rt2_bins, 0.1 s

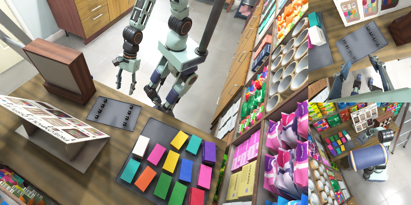R 474 153 991, 30 16 -94, 50 -87 1, 67. Base. Camera 669 684 1656, -35 -46 -82, -85 52 7

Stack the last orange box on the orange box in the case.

0 125 147 127 128 127 126 131 128 128 128
